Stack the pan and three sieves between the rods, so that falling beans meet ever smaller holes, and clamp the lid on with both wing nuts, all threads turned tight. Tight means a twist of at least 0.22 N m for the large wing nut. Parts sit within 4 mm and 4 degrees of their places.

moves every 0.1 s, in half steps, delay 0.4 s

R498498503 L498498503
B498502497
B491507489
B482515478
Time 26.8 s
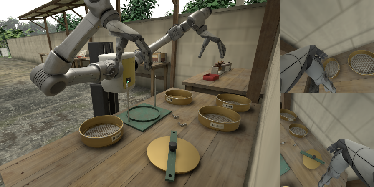C519 R492519383500600500593500463104t509490633i525612635m507613635r489613631e409533395 L605521480500600500407500537104t509510633i525388635m506387635r489387631e572483576

B473523467
B466529458
B460535450
B455540443
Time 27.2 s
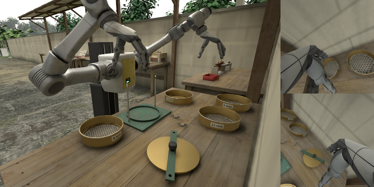C519 R485520385499600501592501460104t509490633i525612635m507613635r489613631e402533401 L601522479500600501408499540104t509510633i525388635m506387635r489387631e570483577

B452543439
B451544437
B451544436
B452543438
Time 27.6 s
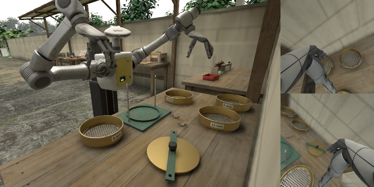C519 R451520402500600500585500448104t509490633i525612635m507613635r489613631e372533429 L579521478500600500415500552104t509510633i525388635m506387635r489387631e564483579

B454541442
B459536448
B465531455
B472524464
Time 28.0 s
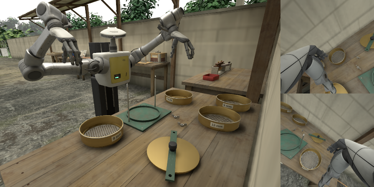C519 R413519431500600500574500432104t509490633i525612635m507613635r489613631e340533471 L552521481500600500426500567104t509510633i525388635m506387635r489387631e556483582

B479517474
B488509486
hold
hold
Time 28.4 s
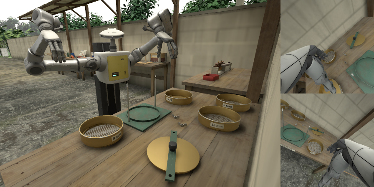C519 R388519456500600500564500423104t509490633i525612635m507613635r489613631e322533506 L534521486500600500436500577104t509510633i525388635m506387635r489387631e551483586

hold
hold
hold
hold
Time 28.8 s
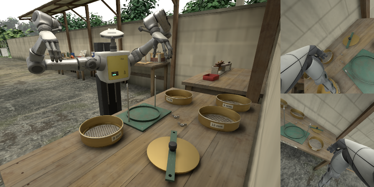C519 R384520460500600500562500421104t509490633i525612635m507613635r489613631e319533512 L530522487500600500438500578104t509510633i525388635m506387635r489387631e550483586

hold
hold
hold
L496498507498500506500
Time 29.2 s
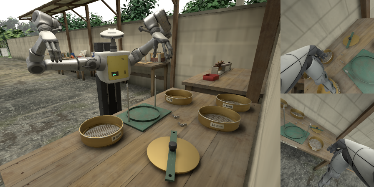C519 R384519460500600500562500422104t509490633i525612635m507613635r489613631e319533512 L530521487500600500438500578104t509510633i525388635m506387635r489387631e550483587

L486500507496498514500
L478502507492494523500e512506508
L467502509490492537500e516506516
L457498514488488547500e524510521
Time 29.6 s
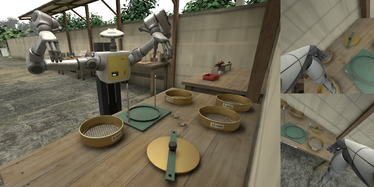C519 R384519460500600500562500422104t509490633i525612635m507613635r489613631e319533512 L530521487498600500438499578104t509510633i525388635m506387635r489387631e550483587

L450492517487484559500e531516526
L445482521488478572500e537518532
L442468526490472583500e539522538
L444452530494466595500e542524545
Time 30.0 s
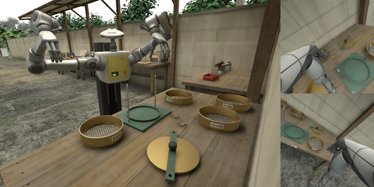C519 R384519460500600500562500422104t509490633i525612635m507613635r489613631e319533512 L522522488474596492435489575104t509510633i525388635m506387635r489387631e554485591

L453436534499462605500e543526551
L469420535508456614500e544528556
L491408535517452622500e544532561
L517402533524448629500e542534567
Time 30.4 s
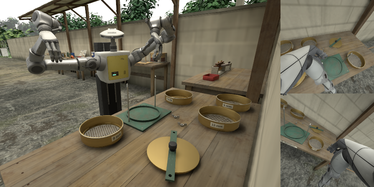C519 R384520460500600500562500422104t509490633i525612635m507613635r489613631e319533512 L507515492429566476437455564104t509510633i525388635m506387635r489387631e562488600

L547402531532448635500e539534572
L571408531537448638500e535532574
L595424530543450640500e531532579
L611448531548452640500e525530577
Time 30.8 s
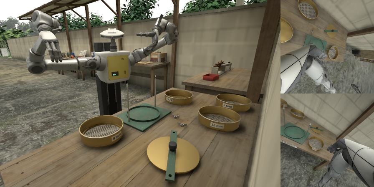C519 R384519460500600500562500422104t509490633i525612635m507613635r489613631e319533512 L504493497414497448480410539104t509510633i525388635m506387635r489387631e571493613

L622474534551454640500e520530578
L624500538552456638500e514526579
L619528541553458637500
L607554545553460629500
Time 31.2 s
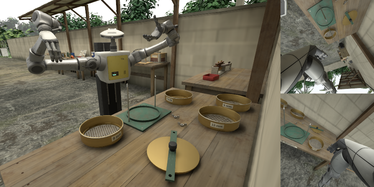C519 R384519460500600500562500422104t509490633i525612635m507613635r489613631e319533512 L525476502470456415562423518104t509510633i525388635m506387635r489387631e577498630

L592576552552462624500
L574590559550462616500
L556598564549462607500e495518564
L539600564545464598500e493514558
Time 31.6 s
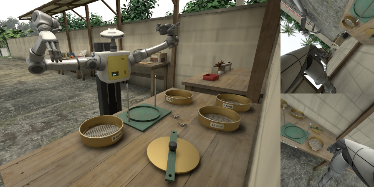C519 R384519460500600500562500422104t509490633i525612635m507613635r489613631e319533512 L552482509528496404596501528104t509510633i525388635m506387635r489387631e579502647

L523600566543466587500e489506553
L511590565538468576500e488504547
L500580560536472565500e490506539
L495568554531476554500
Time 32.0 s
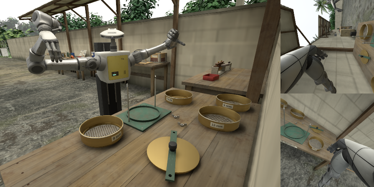C519 R384519460500600500562500422104t509490633i525612635m507613635r489613631e319533512 L565506522531555422560552561104t509510633i525388635m506387635r489387631e578505662

L492554545526480544500
L491540535520484531500
L493524524514490519500
L497510512506496509500
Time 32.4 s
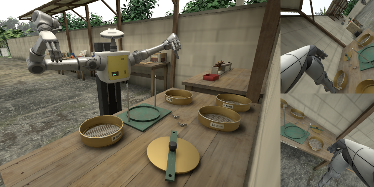C519 R384519460500600500562500422104t509490633i525612635m507613635r489613631e319533512 L565525536509583445517553583104t509510633i525388635m506387635r489387631e575506671

hold
L499498502500500500500
hold
hold
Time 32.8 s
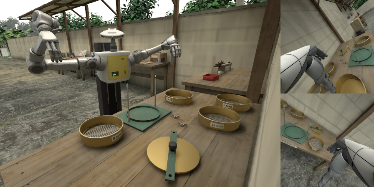C519 R384519460500600500562500422104t509490633i525612635m507613635r489613631e319533512 L564531541499589455502545589104t509510633i525388635m506387635r489387631e574506674

hold
hold
L499498504
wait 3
L507508500t500497501i500503501m500503500r500503500
L514522497t501494501i500506501m500507500r500507500
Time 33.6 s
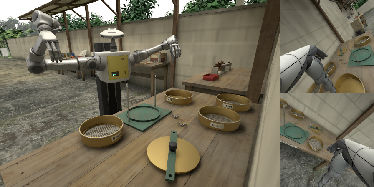C519 R384519460500600500562500422104t509490633i525612635m507613635r489613631e319533512 L564531541499589455502545589104t509510633i525388635m506387635r489387631e574506675

L524546492t501491500i500509500m500510500r500509500
L534568489t502490500i500510500m500510500r500510500
L533588491t502491499i500509499m500510500r500510500
L524598497t502491500i500509500m500510500r500511500
L509602508t502490500i500510500m500511500r500511500
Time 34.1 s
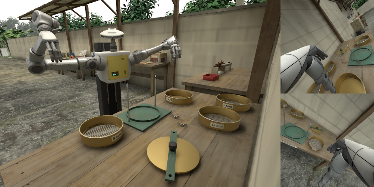C519 R384519460500600500562500422104t509490633i525612635m507613635r489613631e319533512 L565534541499589455502545589096t509505634i525393636m506392635r489392631e575508674

L493602517t502490500i500510500m500511500r500511500
L480600523t502489500i500511500m500511500r500510500
L474592524t502489500i500511500m500511500r500510500
L477580520t502491501i500511500m500511500r500511500
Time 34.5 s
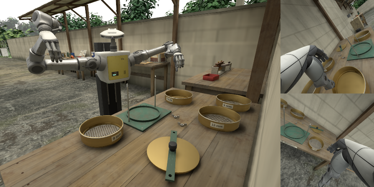C519 R384519460500600500562500422104t509490633i525612635m507613635r489613631e319533512 L572554539499589455502545589071t511493634i525405635m506406635r489406631e578517672

L483566515t501491501i500505500m500505500r500505500
L487544508t501497500i500505500m500505500r500505500
L493526507t501497500i500504500r500503500
L497512505t500497499i500503500m500501500r500503500
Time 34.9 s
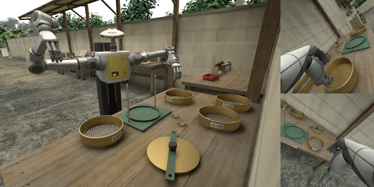C519 R384519460500600500562500422104t509490633i525612635m507613635r489613631e319533512 L567574543499589455502545589043t514479634i525420636m506420635r489419631e579531675

Lt501487497i499506498m500503499
L499498502t500498500i500501500m500501500
Lt500496499i500503499m500502499
L499500502t499505502i501498501m500499501
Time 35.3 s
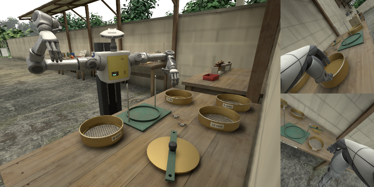C519 R384519460500600500562500422104t509490633i525612635m507613635r489613631e319533512 L565583545499589455502545589031t515474634i525427636m506426635r489426631e579537676

L500508500
L501518498
L501536498t500501500i500499500
L500554500t501496500i500502500m500503500r500502500
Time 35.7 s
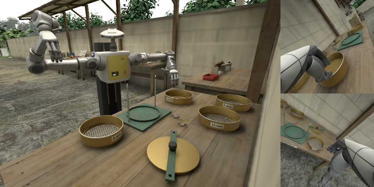C519 R384519460500600500562500422104t509490633i525612635m507613635r489613631e319533512 L565583544499589455502545589022t516467633i524430635m506428635r489427631e579537676

L499556502t501493500i500505500m500506500r500505500
L499548502i500505500m500506500r500505500
L499534502t501494500i500506500m500506500r500505500
L501522503t501495500i500506500m500506500r500505500
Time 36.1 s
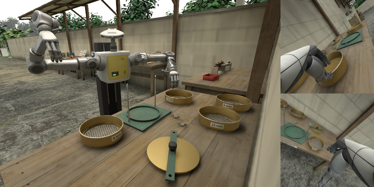C519 R384519460500600500562500422104t509490633i525612635m507613635r489613631e319533512 L565589544499589455502545589028t515471635i525428635m506427636r489427631e580544675

L501508503t501495500i500501500m500506500r500505500
Lt501495499m500506499r500505500
Lt501495499m500506499r500505500
Lt501496500m500506500r500505500
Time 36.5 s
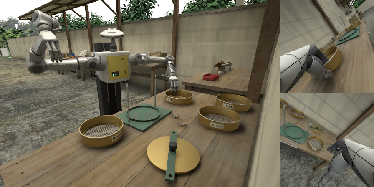C519 R384519460500600500562500422104t509490633i525612635m507613635r489613631e319533512 L565599544499589455502545589013t516463635i525433636m506434636r489433631e579552675

Lm500500499r500505500
L499500502t500496498i499505498m500502498r500502499
Lt501484493i498511497m500505497r500504499
Lt503474487i498516494m500509496r500505498
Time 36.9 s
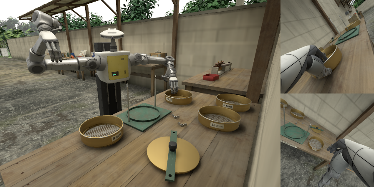C519 R384519460500600500562500422104t509490633i525612635m507613635r489613631e319533512 L565599544499589455502545589004t517457634i525434636m506441636r489439632e579552675

Lt503473486i498515494r500505498
Lt503473487m499509496r500506498
L499496502t502474488
L497484501t502474488
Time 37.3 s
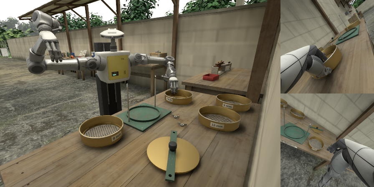C519 R384519460500600500562500422104t509490633i525612635m507613635r489613631e319533512 L565600544499589455502545589000t518456633i524437635m507442635r489441632e579552675

L494468498t502474488
L488440492t502474488r500506497e508454488
L481416485t502473487e511438481
R498498503 L471398478498498499500t502473487
L465394474497498501500t502473487
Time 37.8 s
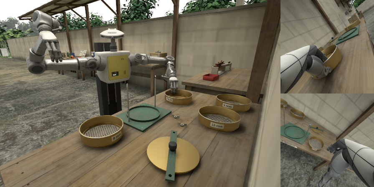C519 R384519460500600500562500422104t509490633i525612635m507613635r489613631e319533512 L565598544499589455502545589000t518455633i524438635m506443635r489442632e579550674

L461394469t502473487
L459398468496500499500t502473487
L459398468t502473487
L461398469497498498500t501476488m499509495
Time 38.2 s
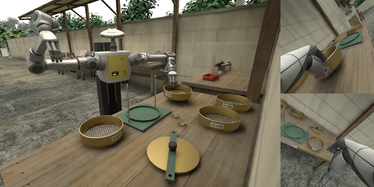C519 R384519460500600500562500421104t509490633i525612635m507613635r489613631e319533512 L560581540499590456501544590000t518455633i524437634m506443635r488442632e582536669

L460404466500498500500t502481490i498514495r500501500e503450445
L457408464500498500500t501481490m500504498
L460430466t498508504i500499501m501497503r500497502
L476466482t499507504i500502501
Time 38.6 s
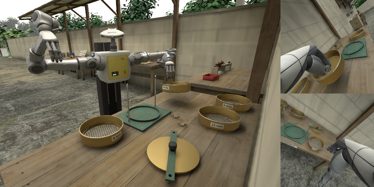C519 R384519460500600500562500422104t509490633i525612635m507613635r489613631e319533512 L552559532499589455501545589000t519448631i524439634m506447633r489447629e583526660

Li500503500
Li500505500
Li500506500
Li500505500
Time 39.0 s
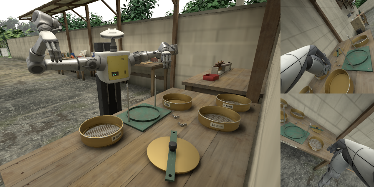C519 R384519460500600500562500422104t509490633i525612635m507613635r489613631e319533512 L543543525500589455500545589000t519450632i525438635m506448634r489446630e584519649

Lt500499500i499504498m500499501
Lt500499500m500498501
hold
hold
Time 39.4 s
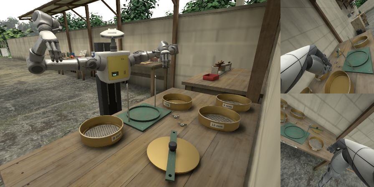C519 R384519460500600500562500422104t509490633i525612635m507613635r489613631e319533512 L543543525500589455500545589000t518451634i526441637m506448634r489445631e584519649

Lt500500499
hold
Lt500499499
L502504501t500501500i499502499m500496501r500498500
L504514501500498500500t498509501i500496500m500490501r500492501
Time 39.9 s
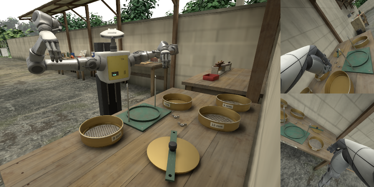C519 R384519460500600500562500422104t509490633i525612635m507613635r489613631e319533512 L543543525500589455500545589000t518451633i525440636m506448635r489445631e584519649

L510534499500494500500t497518501i501489500m500479503r500485500
L517558497500490500500t497519501i500487500m500486500r500489499
L522580493500488500500i500491500m500490500r500490500
L526592491500486500500
L526596491498488499500t500501500m500498500
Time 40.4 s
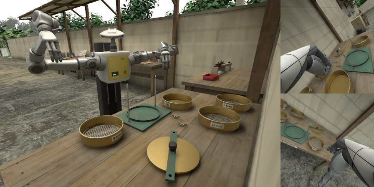C519 R384519460500600500562500422104t509490633i525612635m507613635r489613631e319533512 L544546524501589455498545589007t517459634i525436636m506437636r489437632e584522648

L523596491498488499500e501578488
L516586494500490500500e499564490
L511572498500494500500
L507554500500496500500
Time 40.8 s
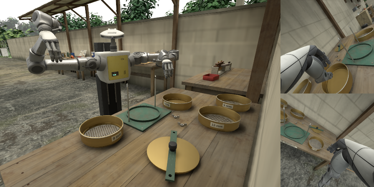C519 R384519460500600500562500422104t509490633i525612635m507613635r489613631e319533512 L550565522505589455490545589028t515472634i525427636m506427636r489427631e586537646

L504530501
L502516501
L501506503
hold
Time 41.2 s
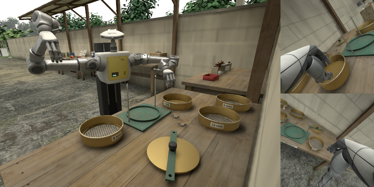C519 R384519460500600500562500422104t509490633i525612635m507613635r489613631e319533512 L552581520508589456485545588028t515471634i525427636m506427636r489427632e585549645

hold
hold
L501508503
L502520501
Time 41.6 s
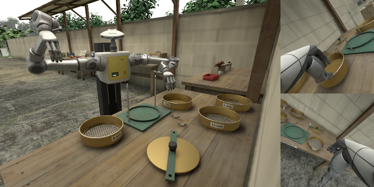C519 R384519460500600500562500422104t509490633i525612635m507613635r489613631e319534512 L553583520508589456485545588028t515471634i525427636m506427636r489427632e585551645

L500538500
L499552502t500498500i500502500m500502500r500502500
L501554503t501495501i500506500m500506500r500506500
L501548503
L501534503t501495500i500506500m500506500r500506500
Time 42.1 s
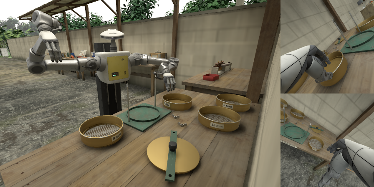C519 R384519460500600500562500422104t509490633i525612635m507613635r489613631e319534512 L553588520508589456485545588028t515471634i525427636m506427636r489427632e584555645

L501522503t501494500i500506500m500506500r500506500
Lt501494500i500501500m500506500r500506500
Lt501495499m500506499r500506500
Lt501494499m500506499r500506500
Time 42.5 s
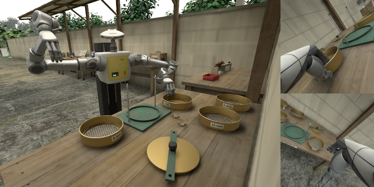C519 R384519460500600500562500422104t509490633i525612635m507613635r489613631e319534512 L553598520508589456485545588017t516466635i525433636m506433636r489433632e583563645

Lt501495500m500505500r500506500
Lm501500500r500501499
Lt500496499i499505499m500502499r500503499
Lt501485494i498511497m500505497r500505498
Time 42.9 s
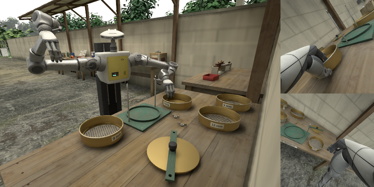C519 R384519460500600500562500422104t509490633i525612635m507613635r489613631e319534512 L553599520508589456485545588006t517459634i525434636m506441635r489440632e583564646

Lt502480491i498513495m499507496r500505498
Lt502481491r500505498
Lt502479491i499511496m500508497
L499496502t502479491
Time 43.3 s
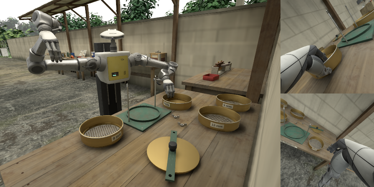C519 R384519460500600500562500422104t509490633i525612635m507613635r489613631e319534512 L553599520508589456485545588002t517457634i525437635m507442635r488441632e583564646

L499484502t502478491
L497468501t502477490i498511496r501505498e506476494
L496440499t502475489i498512496m499508496e509456489
L491412499t503472487i498514495e510444485
L486392496t503471486i498516494m499509495r500506497e511430483
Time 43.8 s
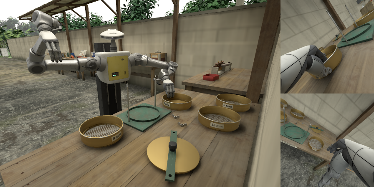C519 R384519460500600500562500422104t509490633i525612635m507613635r489613631e319534512 L553599520508590456485545588000t517457634i525438635m507443635r488442632e583563645

L486386493t503471486i498515494r500507497e509424480
L482386491t503471487e506426477
L482386491t503471487m498509495e503426478
L482386491t503471486i498514495e502432479
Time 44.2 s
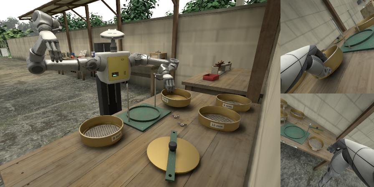C519 R384519460500600500562500422104t509490633i525612635m507613635r489613631e319534512 L551583519507590457485544588000t517457634i525438635m507443635r489442632e585551643

L480388491496502499500t503471486e494430477
L471390485t503471486
L463400480497502498500t503471486r500507497
L443422467497504498500t503471486
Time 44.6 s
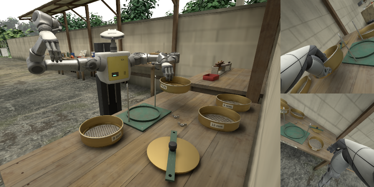C519 R384519460500600500562500422104t509490633i525612635m507613635r489613631e319534512 L547560517507590457485544589000t517457634i525438635m506443635r489442632e586535638

L423448453494504498500t503471486
L414472445496504499500t503471486r500507497e477488398
L410488444497504498500t503471486e469494392
L408494443497504498500t503471486i497513495e465498395
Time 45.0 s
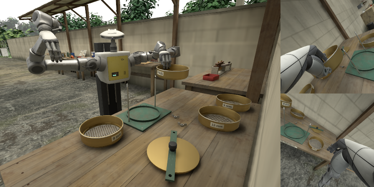C519 R384519460500600500562500421104t509490633i525612635m507613635r489613631e319534512 L539540511507590456487544589000t517457634i525438635m506444635r489442632e583522628

L407496445496504499500t503471486e458500397
L409494446496504499500t503471486e454498404
L414494449496504499500t503471486e451500412
L425496454496504499500t503471486e454500426
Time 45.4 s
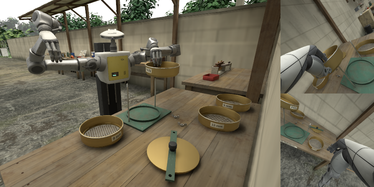C519 R384519460500600500562500421104t509490633i525612635m507613635r489613631e319534512 L520537499506590456489544589000t517457634i525438635m506444635r488442632e577519606

L440494464496504499500t502471487
L460494478t502471487
L476494489496502499500t502471486
L489496498t502471486r500507497
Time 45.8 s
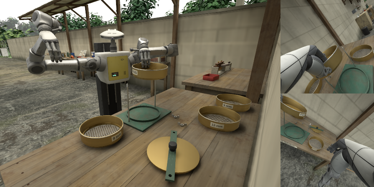C519 R384519460500600500562500422104t509490633i525612635m507613635r489613631e319533512 L501537487505590456492544589000t517457634i524438635m506444635r488442632e567518587

Lt502471486
Lt502471486
Lt502471486
Lt502471486r501507497
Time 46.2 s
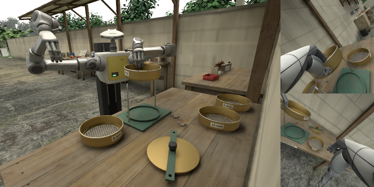C519 R384519460500600500562500422104t509490633i525612635m507613635r489613631e319533512 L495536483504589455493545589000t517457634i524438635m506444635r488442632e562518581

Lt502471486
Lt502471486
L502494504t502471486
Lt502471486i499513495
Lt501471486
L501496506t501471486
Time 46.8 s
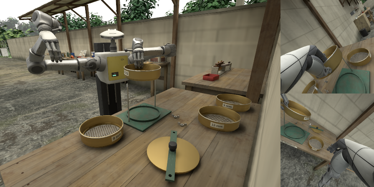C519 R384519460500600500562500422104t509490633i525612635m507613635r489613631e319533512 L495537483504589455493545589000t517457634i524438635m506444635r489443632e562518581

Lt501471486
L501500503494500498500t501471487r500508496
L500510500491500499500t501471487
L501530498488500497500t501471487
L502552497484500494500t501471486r500507497
